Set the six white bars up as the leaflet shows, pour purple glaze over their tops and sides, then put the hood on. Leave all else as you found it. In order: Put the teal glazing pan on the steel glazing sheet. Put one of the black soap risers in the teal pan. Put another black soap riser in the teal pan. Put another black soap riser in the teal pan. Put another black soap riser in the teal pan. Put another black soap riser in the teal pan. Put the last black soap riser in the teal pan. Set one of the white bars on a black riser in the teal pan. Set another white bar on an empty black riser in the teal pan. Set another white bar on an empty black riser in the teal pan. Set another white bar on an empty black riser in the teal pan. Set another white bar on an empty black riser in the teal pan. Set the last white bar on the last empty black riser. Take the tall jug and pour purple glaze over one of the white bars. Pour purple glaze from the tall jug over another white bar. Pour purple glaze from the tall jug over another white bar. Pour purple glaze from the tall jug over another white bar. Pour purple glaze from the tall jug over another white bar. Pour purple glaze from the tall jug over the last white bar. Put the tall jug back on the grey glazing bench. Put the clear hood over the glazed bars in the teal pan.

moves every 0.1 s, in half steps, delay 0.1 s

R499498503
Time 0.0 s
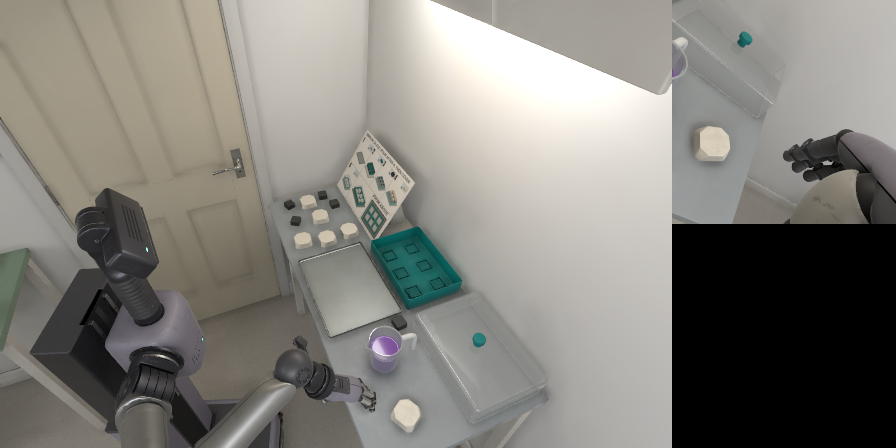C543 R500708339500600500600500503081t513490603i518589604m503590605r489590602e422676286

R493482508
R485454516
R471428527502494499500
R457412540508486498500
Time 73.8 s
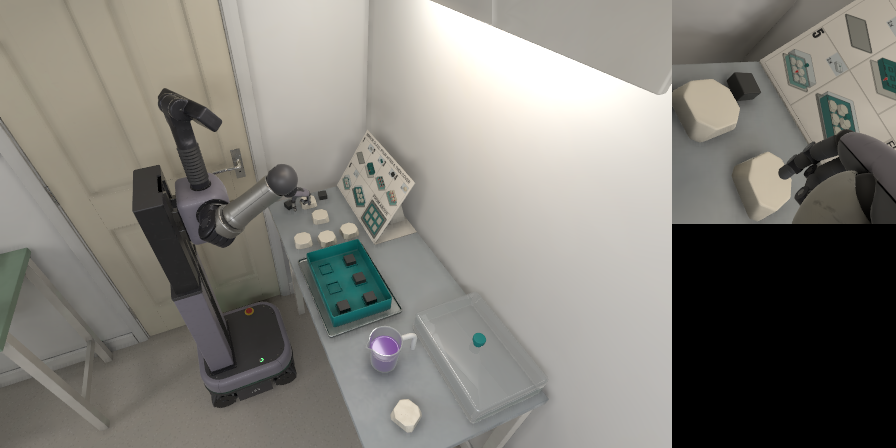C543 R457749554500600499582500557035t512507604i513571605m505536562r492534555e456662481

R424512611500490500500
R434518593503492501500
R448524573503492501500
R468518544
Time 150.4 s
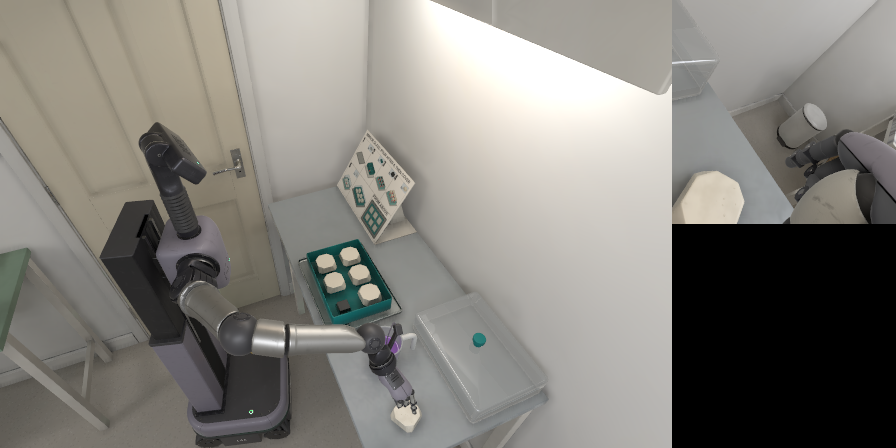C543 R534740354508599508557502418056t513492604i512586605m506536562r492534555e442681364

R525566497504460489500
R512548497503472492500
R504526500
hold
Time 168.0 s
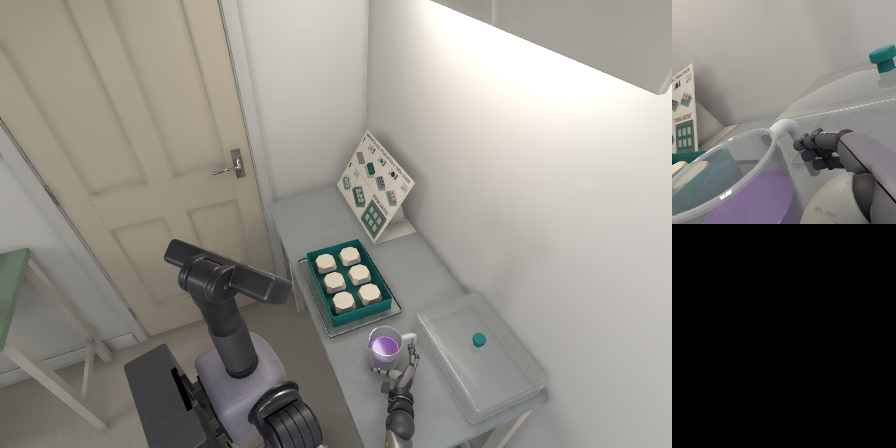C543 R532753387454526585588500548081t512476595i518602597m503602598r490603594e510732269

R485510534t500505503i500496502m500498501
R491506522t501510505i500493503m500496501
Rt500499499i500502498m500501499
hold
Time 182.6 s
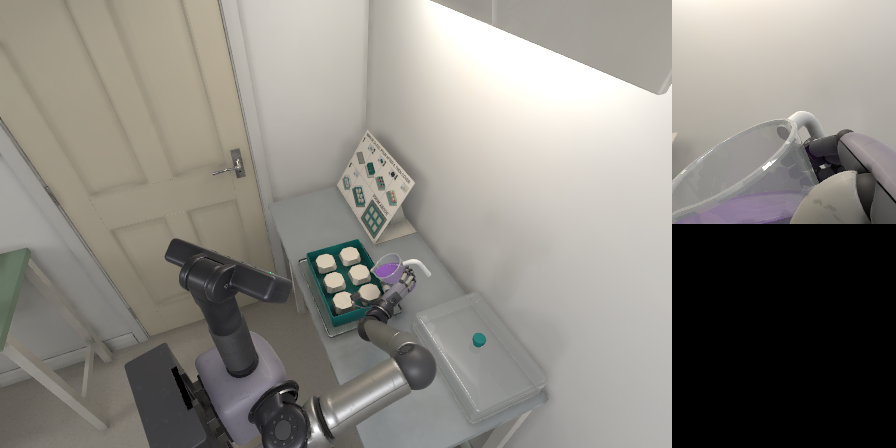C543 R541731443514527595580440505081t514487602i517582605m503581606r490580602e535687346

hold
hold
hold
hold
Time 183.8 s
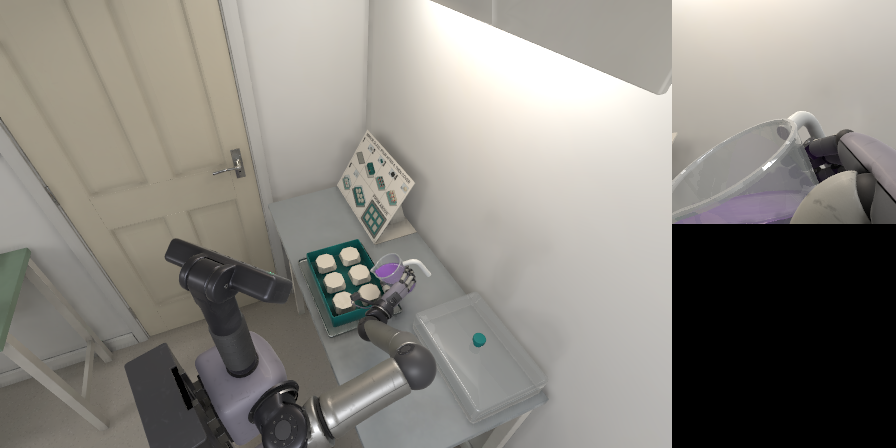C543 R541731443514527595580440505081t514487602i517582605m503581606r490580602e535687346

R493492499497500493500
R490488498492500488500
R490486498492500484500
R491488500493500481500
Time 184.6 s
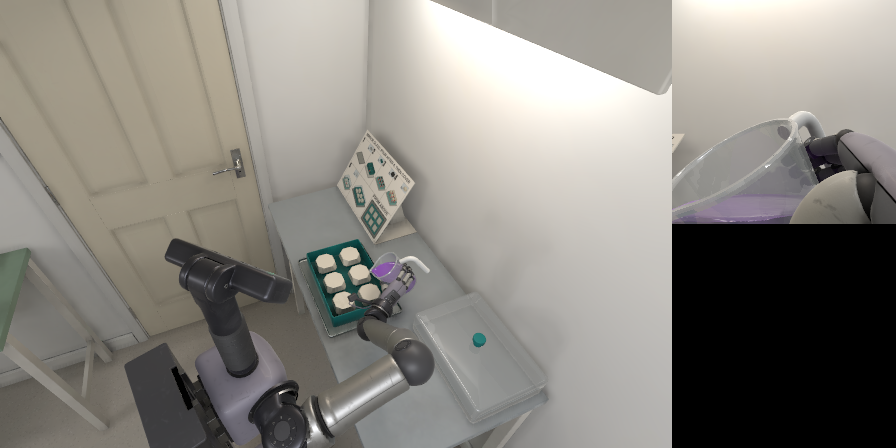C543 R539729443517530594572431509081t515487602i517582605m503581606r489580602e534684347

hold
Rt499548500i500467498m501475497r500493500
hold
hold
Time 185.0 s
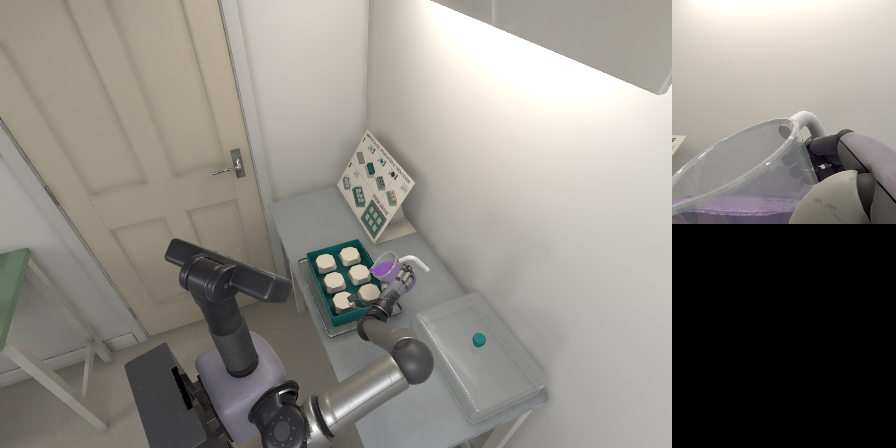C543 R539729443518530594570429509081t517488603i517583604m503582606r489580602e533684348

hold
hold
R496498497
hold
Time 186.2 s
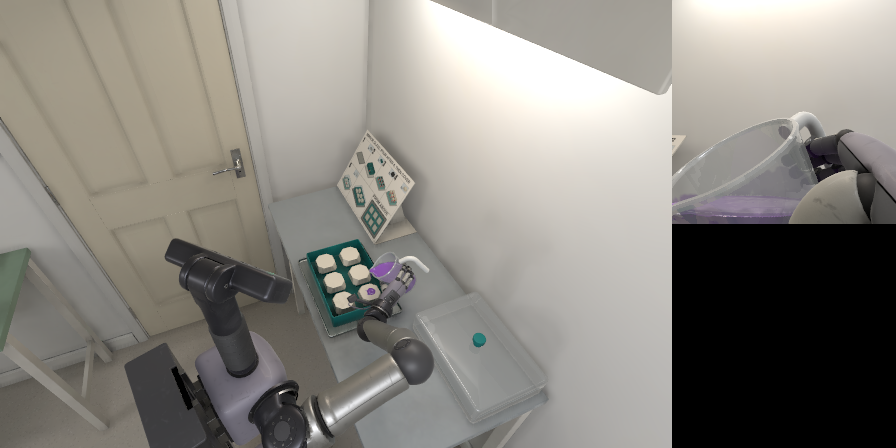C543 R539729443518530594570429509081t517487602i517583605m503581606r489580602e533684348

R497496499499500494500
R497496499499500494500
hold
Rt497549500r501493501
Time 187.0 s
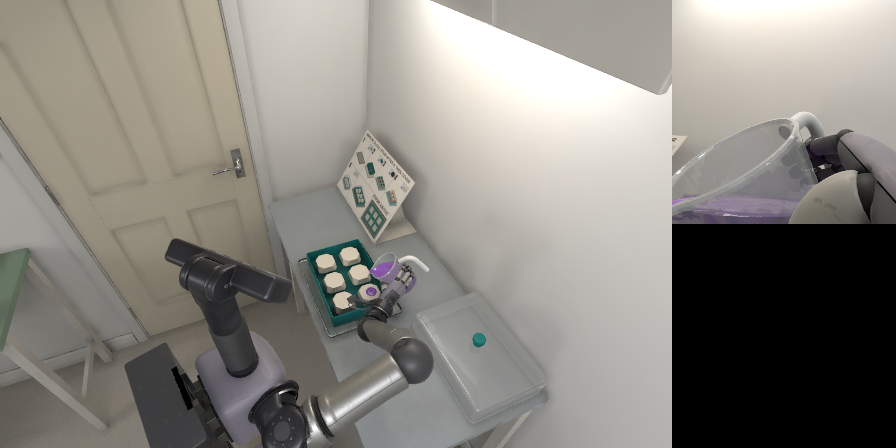C543 R539729442519530593568427510081t517487602i517583605m503581606r489580602e533684348

hold
hold
hold
hold
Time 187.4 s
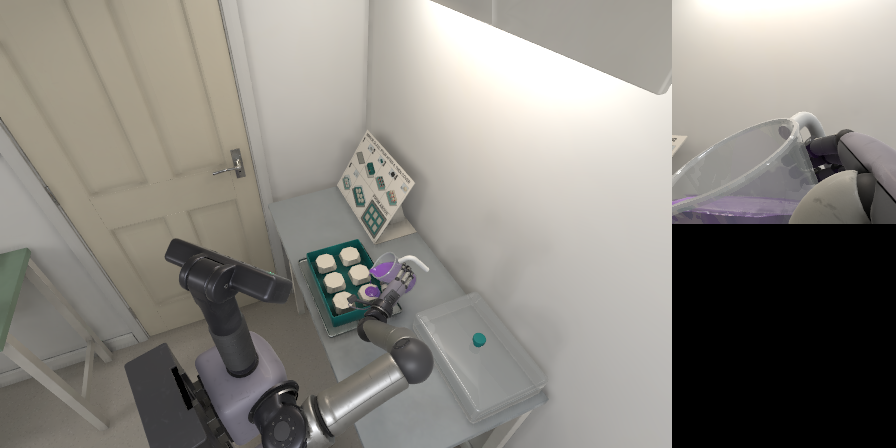C543 R539729442519530593568427510081t517487602i517583605m503581606r489580602e533684348

hold
hold
hold
R490496511
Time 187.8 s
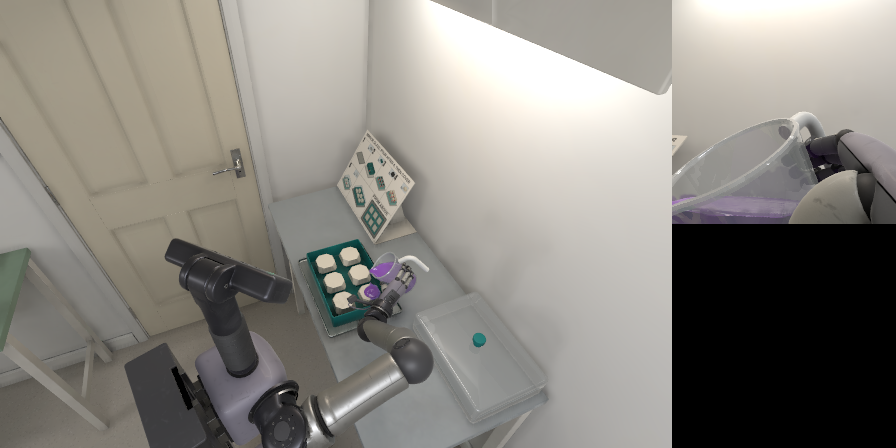C543 R539729442519530593568427510081t517487602i517583605m503581606r489580602e533684348

R483496519
R473496513
R471496499501502497500
R477496480
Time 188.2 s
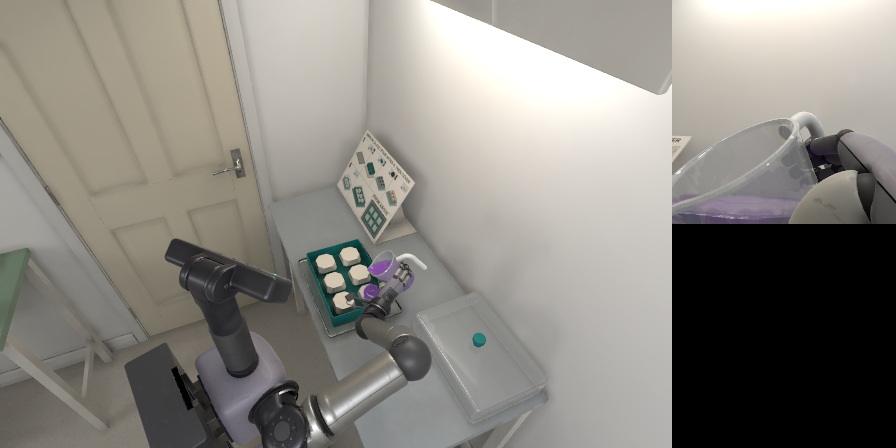C543 R538729445519530593568427510081t517487602i517583605m503581606r489580602e532684350

R489496468r501494500
R507496463
R520496468499500498500
R532496478
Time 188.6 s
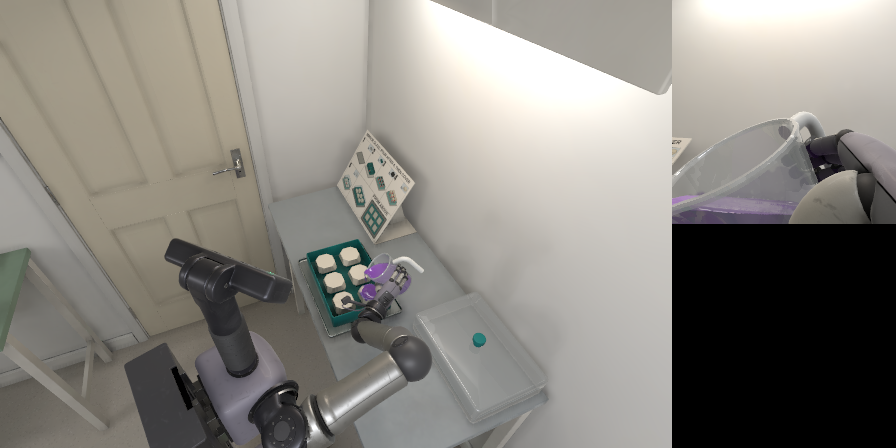C543 R535729441520530593567427509081t517487602i517582605m503581606r489580602e533683348

R536496492
R537496507501500497500
R530496521
R519496531
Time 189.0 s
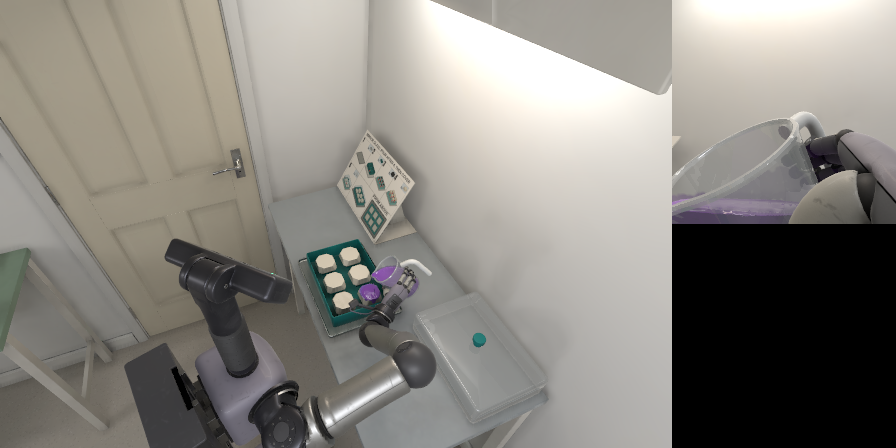C543 R541728438520530593567426509081t517487602i517583605m503581606r489580602e534683345

R506496537499500498500
R491496537
R479496534499500498500
R467496524
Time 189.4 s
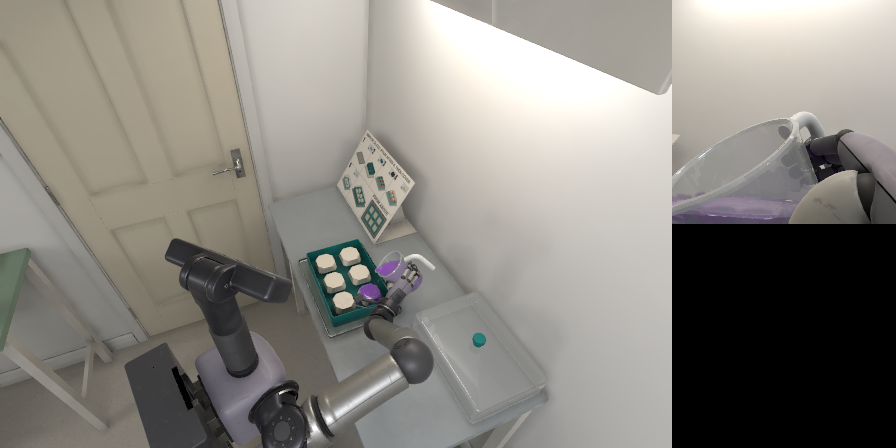C543 R544728444521530593566426509081t517487602i517583605m503581606r489580602e533684349

R461496512501500497500
R459496497
R459496484501500497500
R469496473
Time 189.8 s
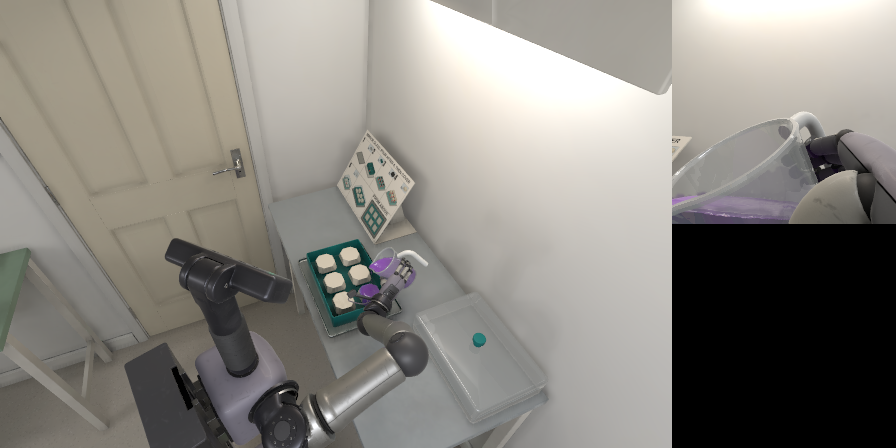C543 R540728447521530593566425509081t517487602i517583605m503581606r489580602e531684352

R479496466498500496500
R502496468e510496475
R517496476
R525496492
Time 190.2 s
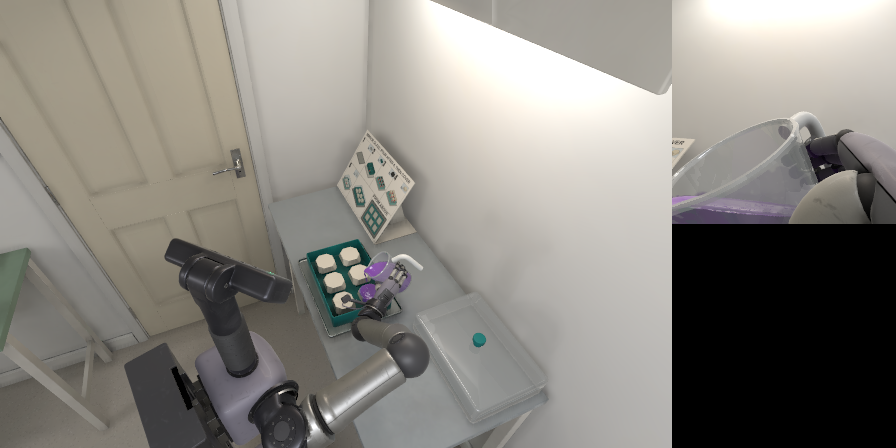C543 R535728443521530593565424510081t517487602i517582605m503581606r489580602e532683350

R523496507
hold
R503496507
hold
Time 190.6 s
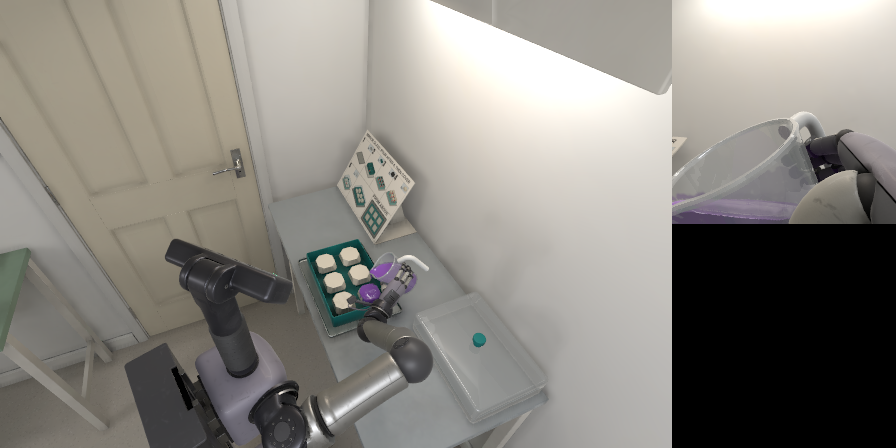C543 R539728442521530593565424510081t517487602i517583605m503581606r489580602e533683348

hold
hold
hold
hold
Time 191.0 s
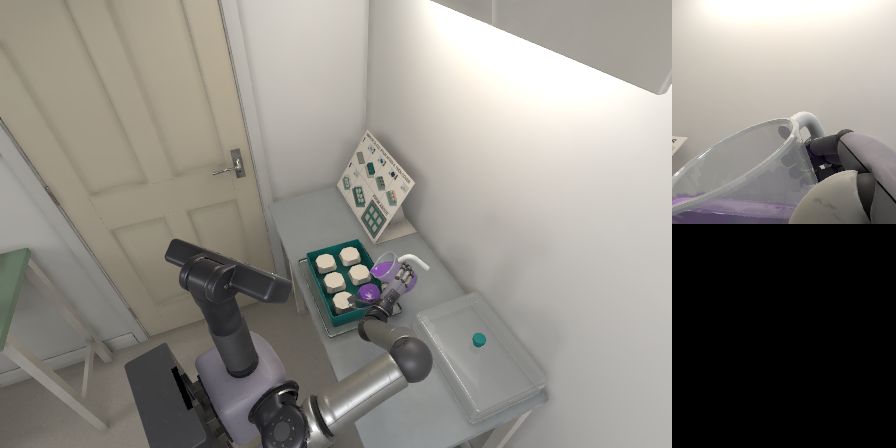C543 R540728443521530593565424510081t517487602i517582605m503581606r489580602e533684348

hold
hold
hold
hold
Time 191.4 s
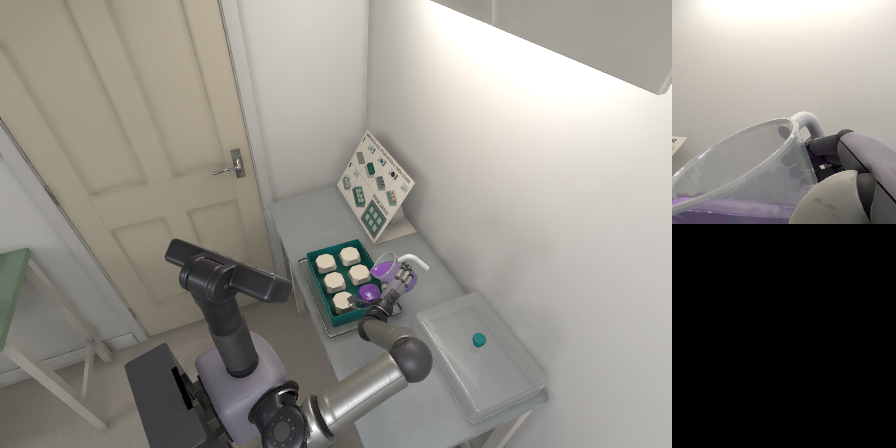C543 R540728443521530593565424510081t517487602i517583605m503581606r489580602e533684348

R485496534500500496500
R470496567499498494500
R461496596498498492500
R461496600499500494500
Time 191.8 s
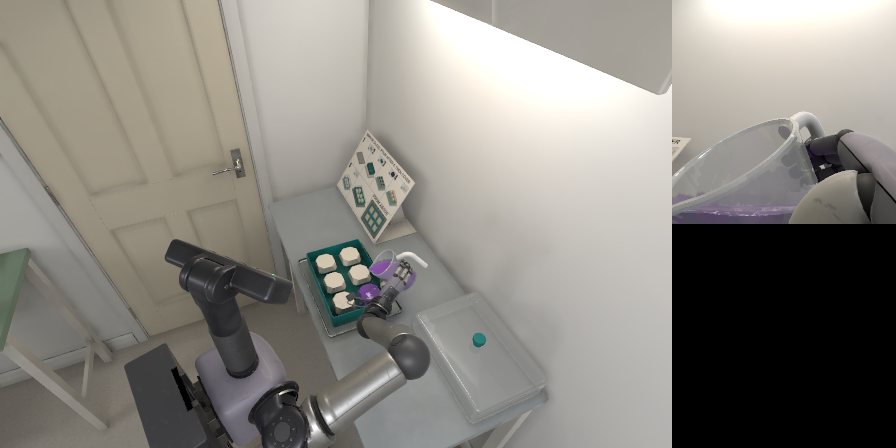C543 R538728447521530593563423510081t517487602i517582605m503581606r489580602e531685352

R480494578499500494500
R501494553499500494500
R511494537
R509494533
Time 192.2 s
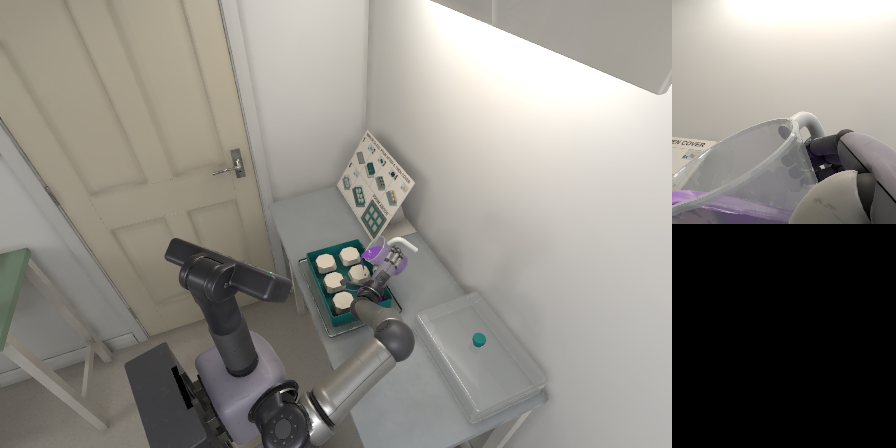C543 R535728461522530593561421511081t517487602i517583605m503581606r489580602e526688362

R496496533501500497500
R484496532
R472496524
R465496514499500498500
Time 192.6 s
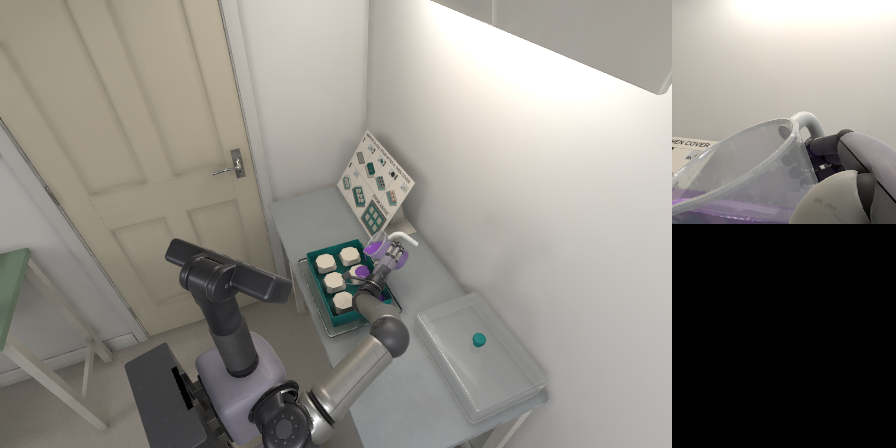C543 R535728467522529593560420511081t517487602i517583605m503581606r489580602e524690366

R462496500498500496500
R464496489
R469496477
R478496468
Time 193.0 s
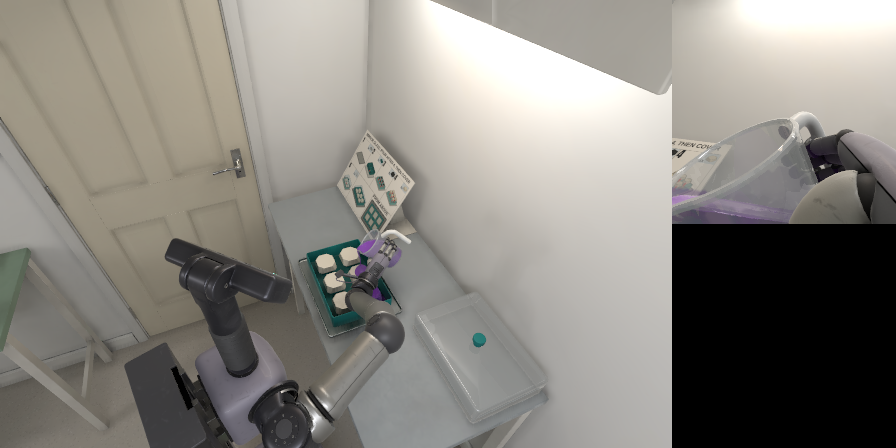C543 R530728468523530593559420511081t517487602i517583605m503581606r489580602e522690368

R492496464501500497500
R504496463t498550499m501476496r499494500
R517496470
R523496478499500498500
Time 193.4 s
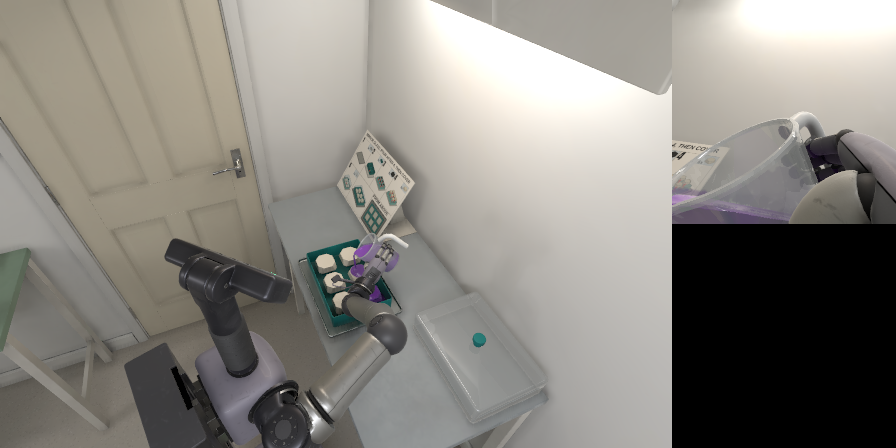C543 R528728464523530593558419511081t517487602i517583605m503581606r489580602e523688365

R525496497
R519496513501500497500
R508496521501500497500
R495496522
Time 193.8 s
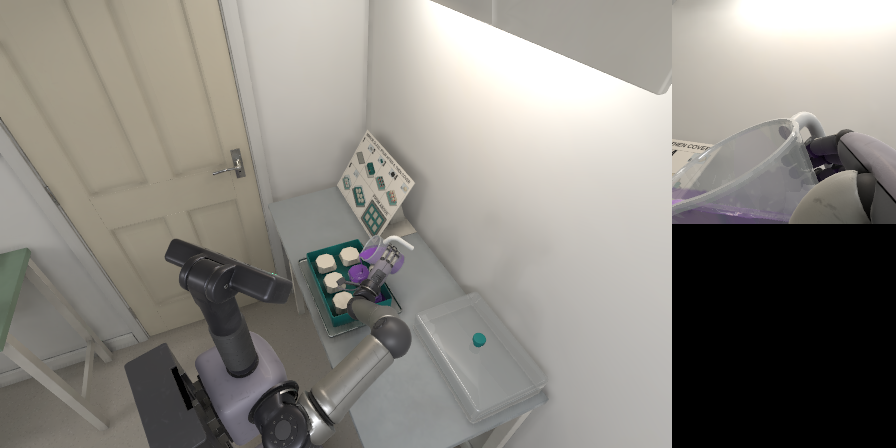C543 R532728462523530593557419511081t517487602i517583605m503581606r488580602e524687364

R489496514499500498500r501493500
hold
hold
hold
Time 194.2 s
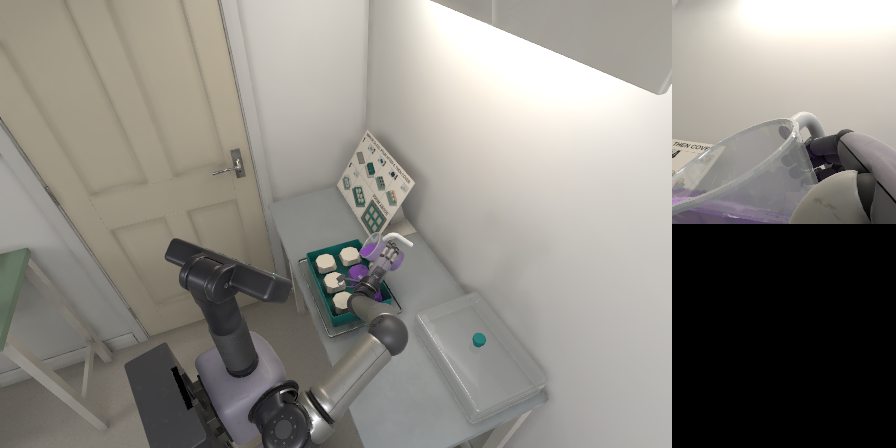C543 R532728465524529593557418512081t517487602i517583605m503581606r489580602e523688365

hold
hold
hold
hold
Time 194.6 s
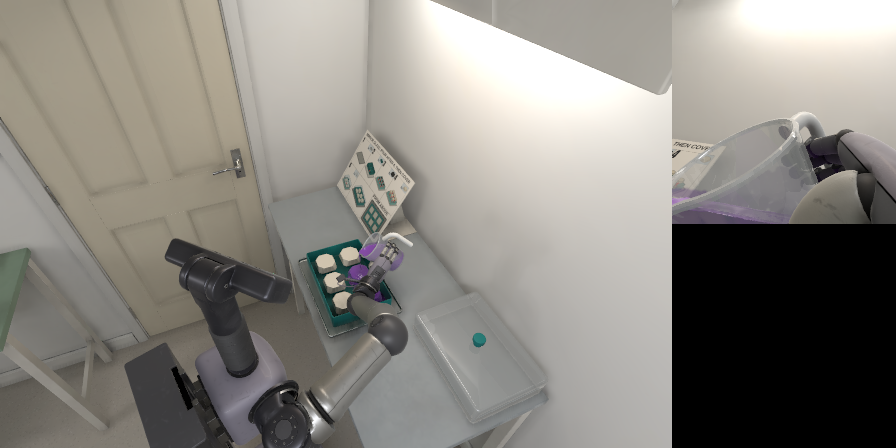C543 R532728465524530593557418512081t517487602i517583605m503581606r489580602e523688366

hold
hold
R485496534
R473494568501500497500
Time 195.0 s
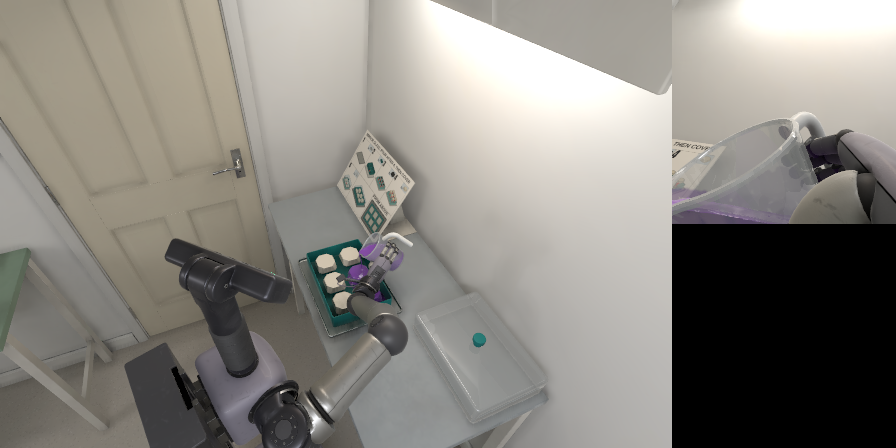C543 R531728465524530593557418512081t517487602i517583605m503581606r489580602e523688366

R463494595
R463494599
R480496578498502496500
R499496554
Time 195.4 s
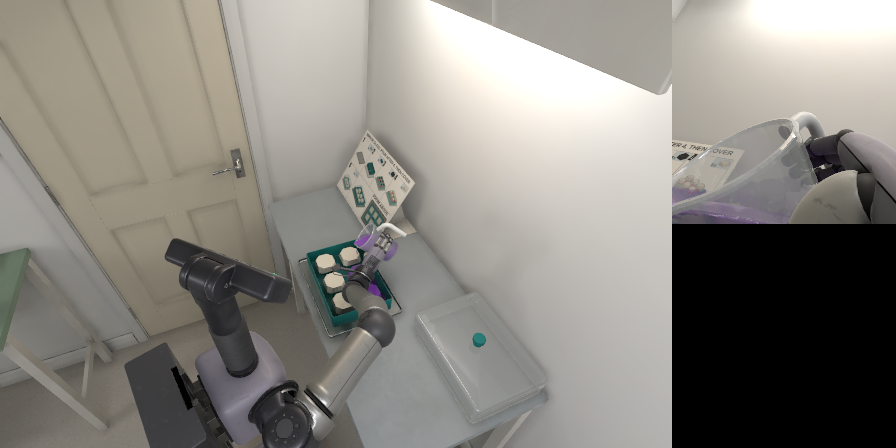C543 R527727478524529593556418511081t517487602i517583605m503581606r489580602e516694374

R509494538
R507494532501500497500e485532511
R496494533e487540510
R483496530e487540510
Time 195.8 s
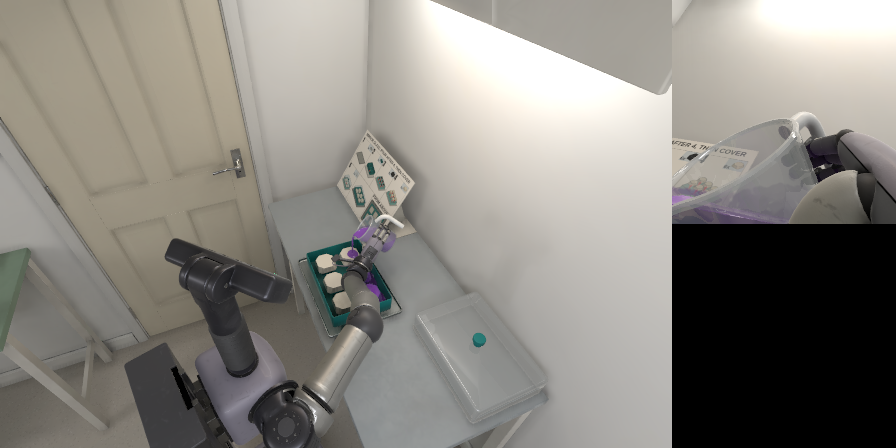C543 R528727486525529592555417512081t517487602i517583605m503581606r489580602e511699378

R475498523499500498500
R467496514
R464496499500500496500
R464496489e505498497
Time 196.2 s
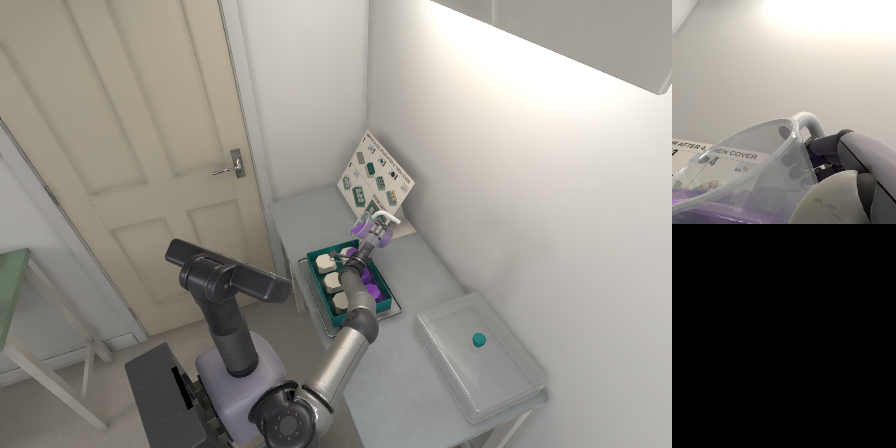C543 R525727491525529592554417512081t517487602i517583605m503581606r489580602e509704380

R471496476t497550499e521496488
R480496467
R491496462499500498500
R503496463
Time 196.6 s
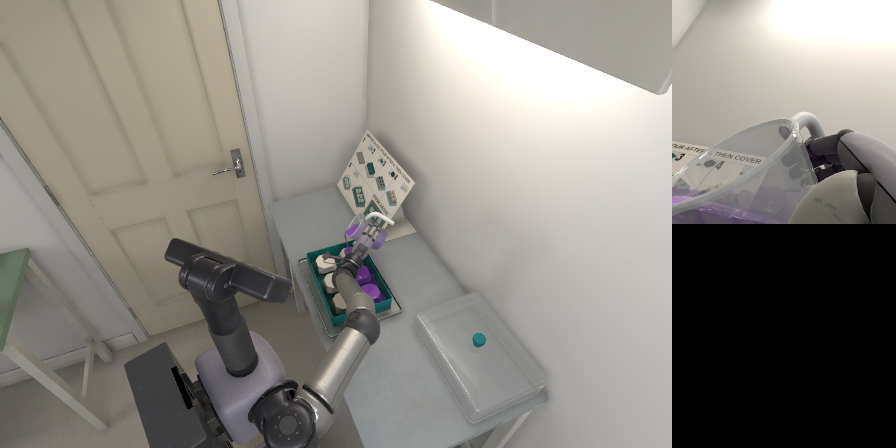C543 R520727488525529592553416512081t517487602i517583605m503581606r489580602e510703379

R517496470501500497500
R524496480500500496500
R527496496
R519496511
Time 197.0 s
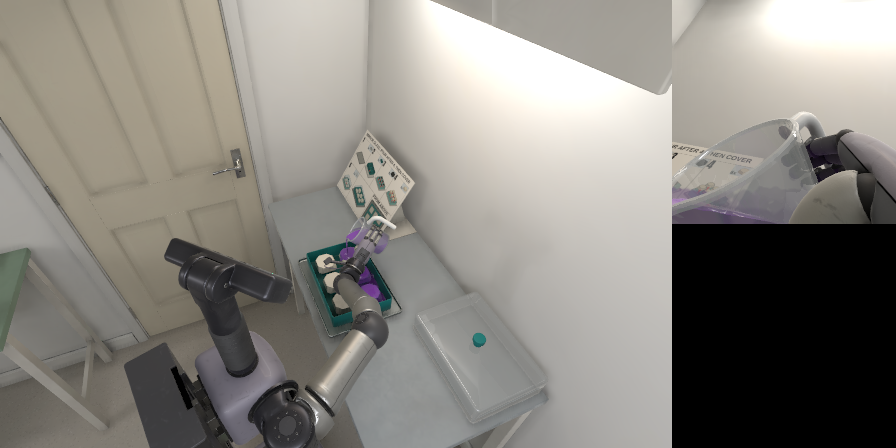C543 R522727483526529592552416512081t517487602i517583605m503581606r489580602e515701376

R507496519
R494496520499500498500
R489496514
hold
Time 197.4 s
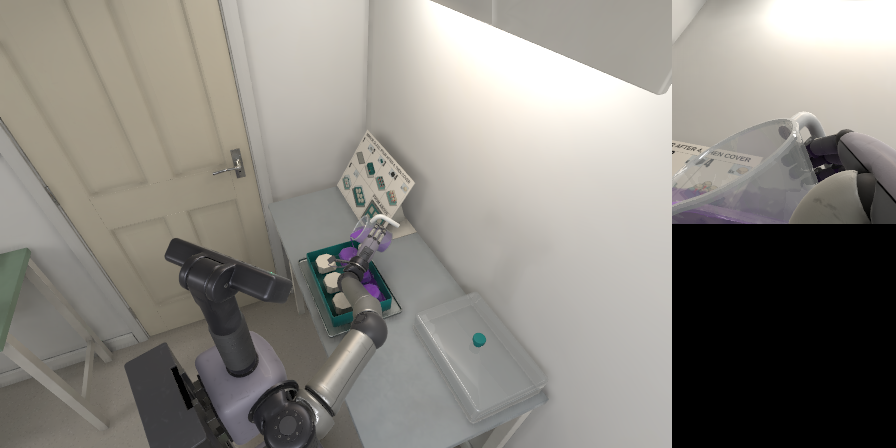C543 R524727485526529592551415512081t517487602i517583605m503581606r489580602e513702377

hold
hold
hold
hold
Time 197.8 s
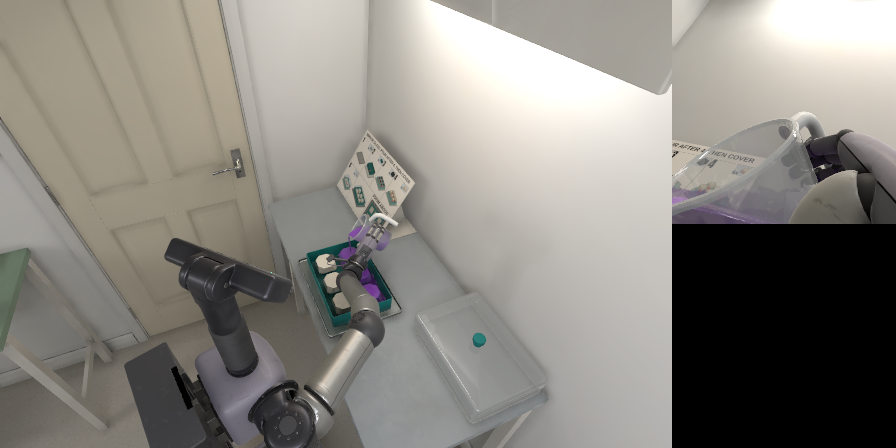C543 R523727487526529592551415512081t517487602i517583605m503581606r489580602e512703377

hold
hold
hold
hold
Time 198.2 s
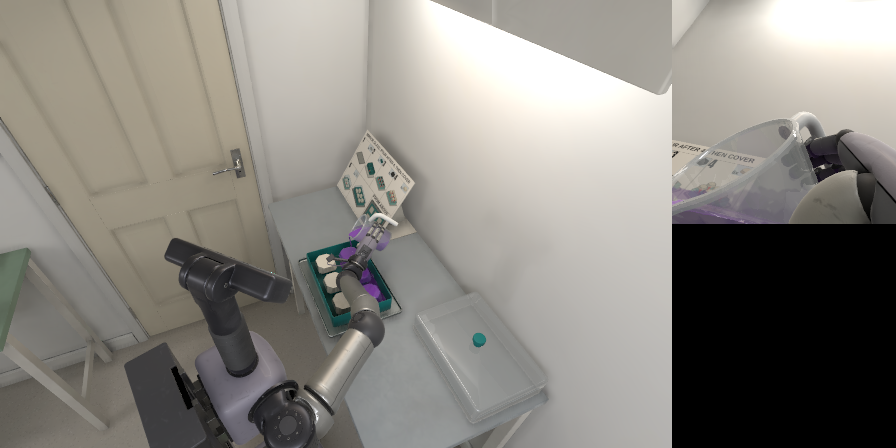C543 R523727487526529592551415512081t517487602i517583605m503581606r489580602e512703378

Rt499549500r501492501
R494496496
R463496487501498497500
R427496473
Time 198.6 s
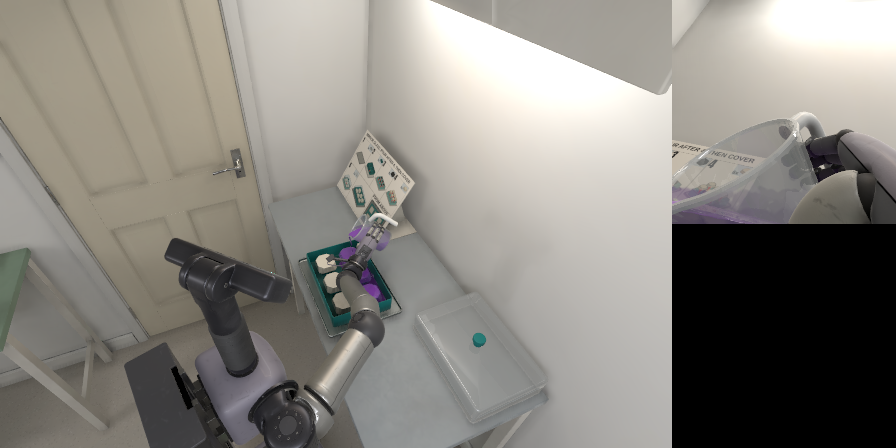C543 R523727487526529592551415512081t518487602i517582605m503581606r489579602e512703378

R401496463501498497500r501494500
R393496462501500497500
R414496481500500496500
R438496501e482512513
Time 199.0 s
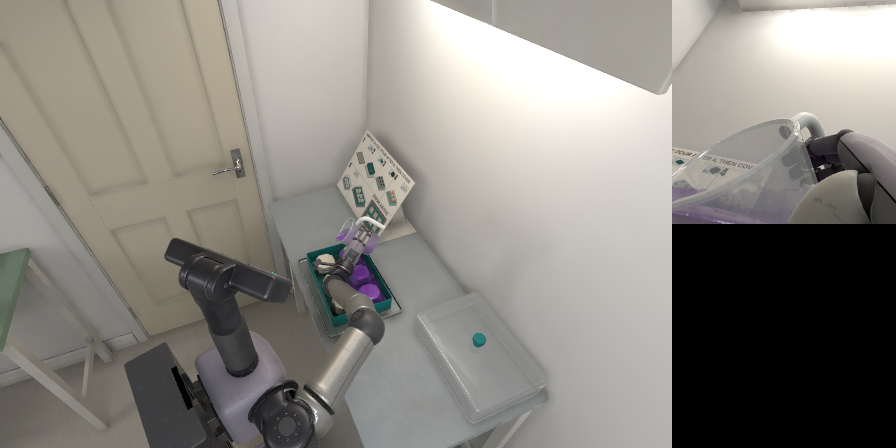C543 R512727483526529592550414513081t518487602i517582605m503581606r489579602e512700378

R456496510e488522508
R460498508499500498500e490524507
R463498496e497520504
R465498486500500496500
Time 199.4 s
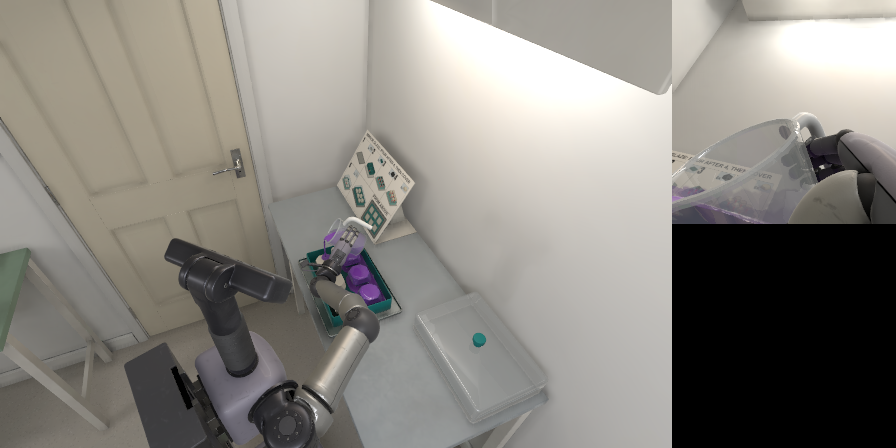C543 R501727483526528592549414513081t518487602i517582605m503581606r489579602e509702380

R472496473
R482496467e521504488
R496496464e528504480
R510498464499500498500
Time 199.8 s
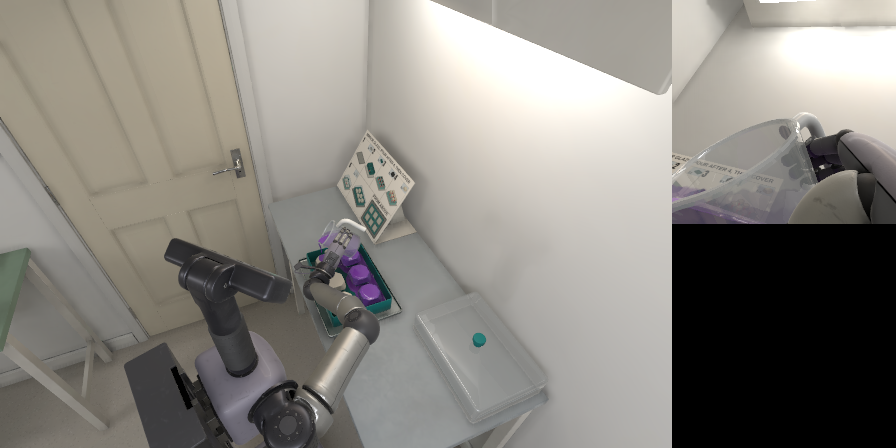C543 R496727479527528592547413513081t518487602i517582605m503581606r489579602e510703379

R521496470
R528496480500500496500
R532496493
R532496507
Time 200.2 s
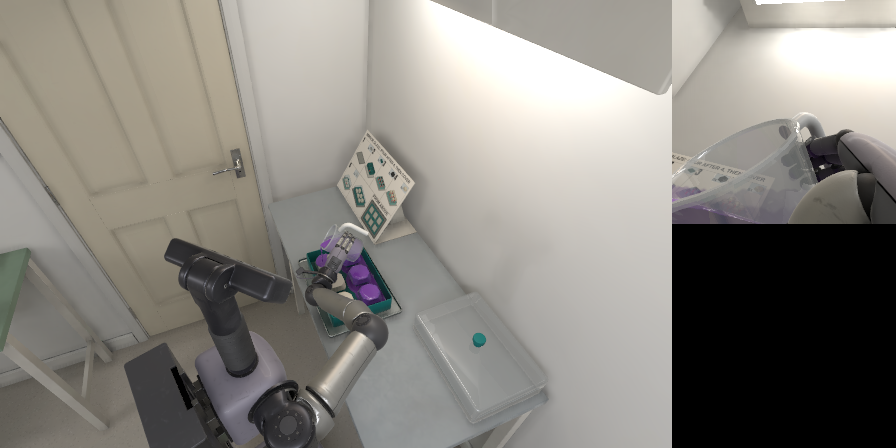C543 R499727475527528592546412513081t518487602i517582605m503581606r489579602e515703376

R526496518
R516498525499500498500
R499498525
R481498520
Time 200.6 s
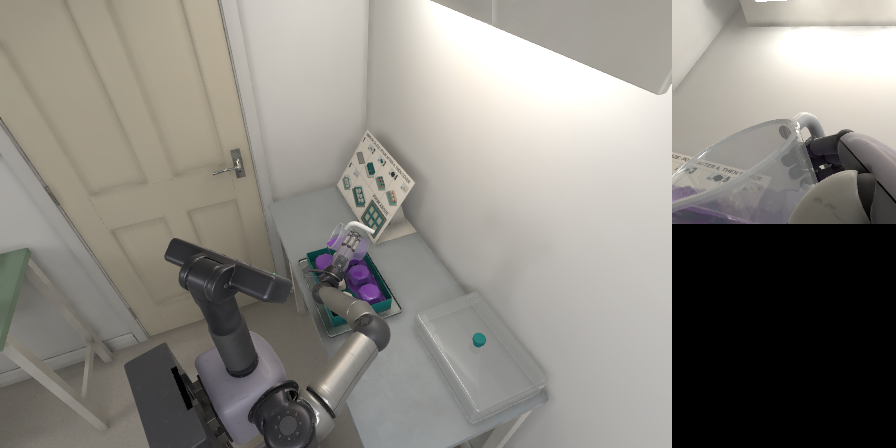C543 R504727477527528592545412513081t518487602i517582605m503581606r489579602e515703375

R475496508501500497500
R473496495
hold
R490496494499500498500
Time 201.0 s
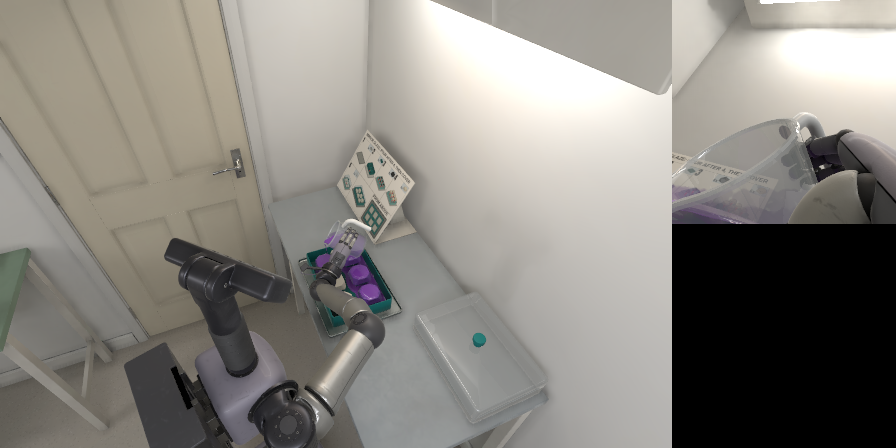C543 R501727479528528592545412513081t518487602i517582605m503581606r489579602e513704377

R496496495
hold
hold
hold
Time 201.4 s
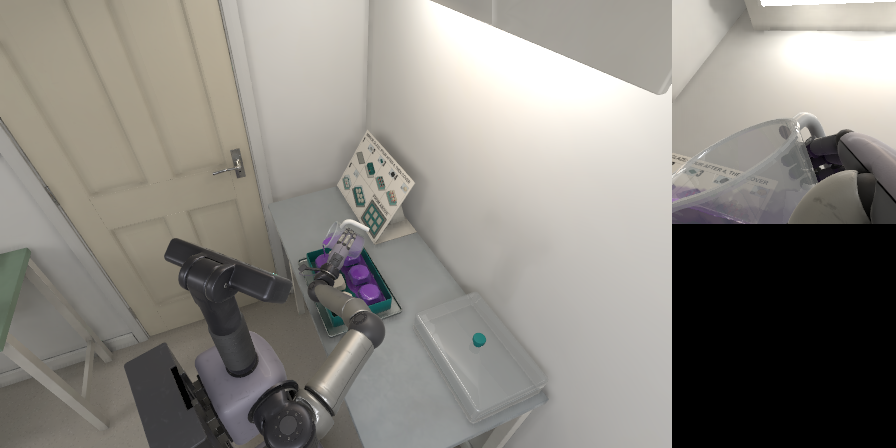C543 R500727479528528592544411514081t518487602i517582605m503581606r489579602e513703377

hold
hold
R499498498
hold
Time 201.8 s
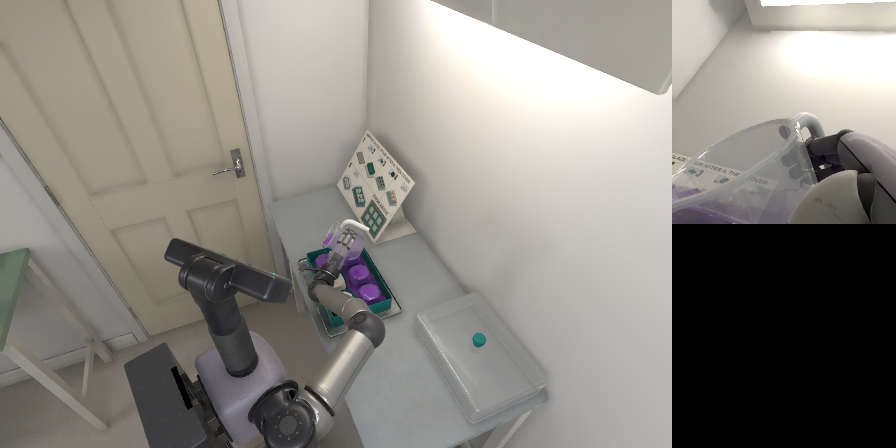C543 R500727479528528592544411514081t518487602i517582605m503581606r489579602e513703377

hold
hold
hold
hold
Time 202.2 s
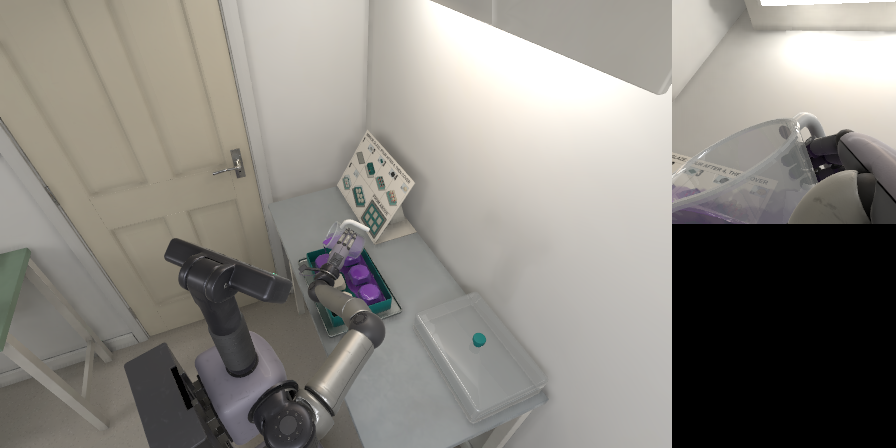C543 R500727479528528592544411514081t518487602i517582605m503581606r489579602e513703377

hold
hold
R501496493
R510496464499500498500
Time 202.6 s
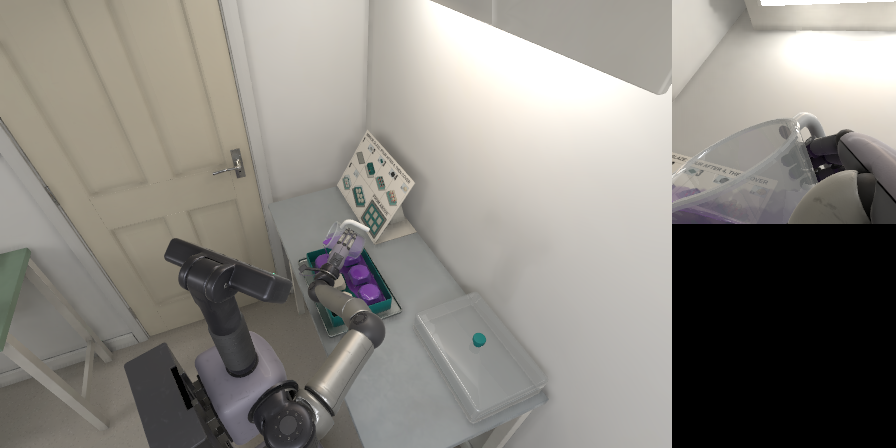C543 R500727479528528592544411514081t518487602i517582605m503581606r489579602e513703377

R521498432498500496500
R531498406
R530496400500500496500e562478440
R512496419500500496500e543484455
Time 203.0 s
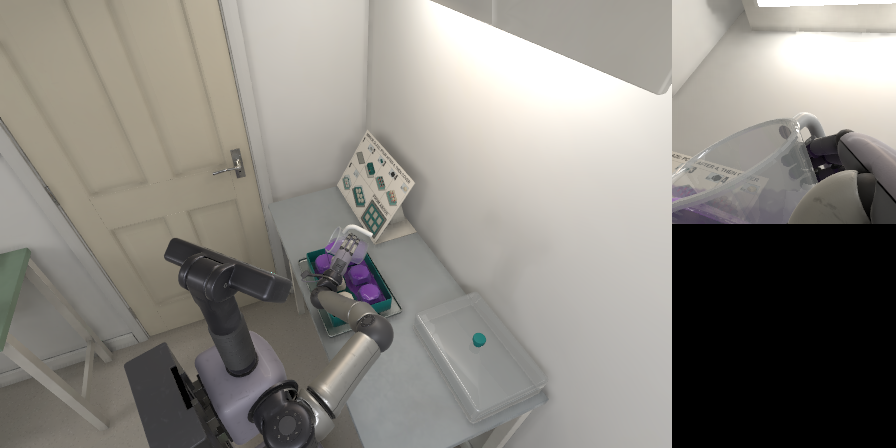C543 R502727472528529592543411514081t518487602i517582605m503581606r489579602e518700372

R493496443500500496500
R483498459500500496500
R485498463500500496500
R498498463
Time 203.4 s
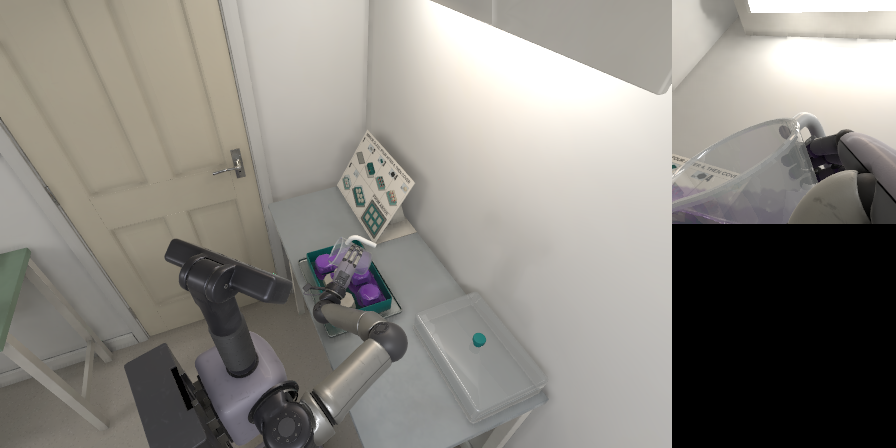C543 R504726459529528592541410515081t518487602i517582605m503581606r489579602e524698367

R512496465
R523496474498500496500
R530496484
R530498497
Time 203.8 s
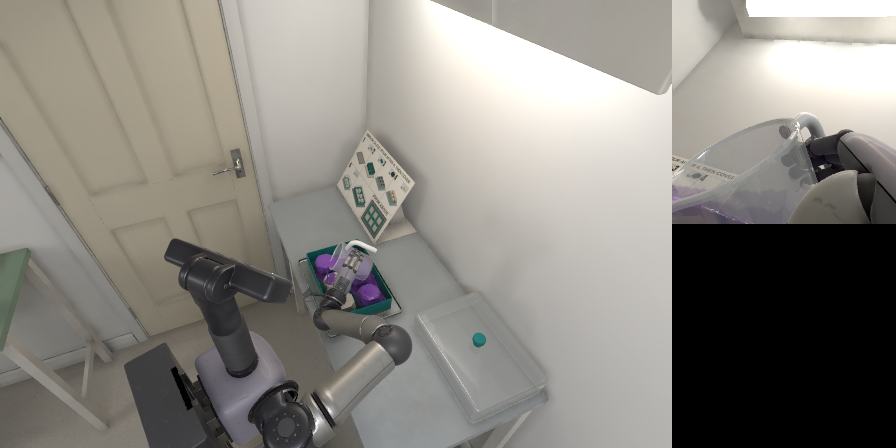C543 R505726453529528592540409515081t518487602i517582605m503581606r489579602e526696363

R530498508501502497500
R523498520
R516498530500500496500
R503496534
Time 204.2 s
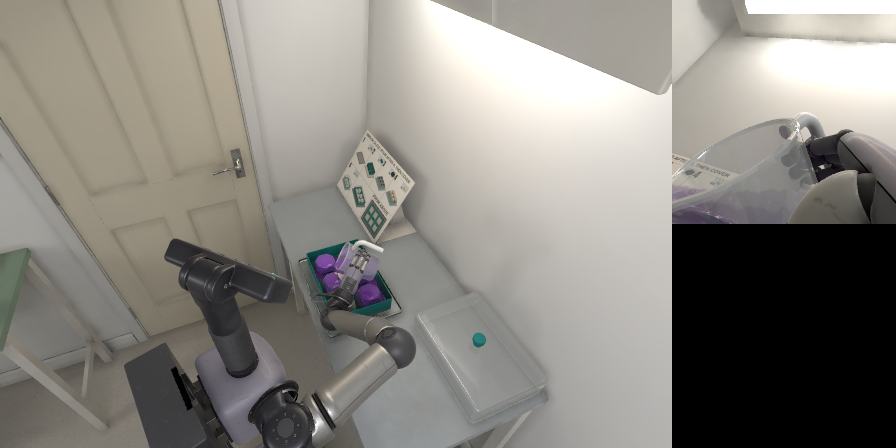C543 R510726454530528591539409515081t518487602i517582605m503581606r489579602e528695362

R491496533
R478496528499500498500
R469498519
R468498502501500497500
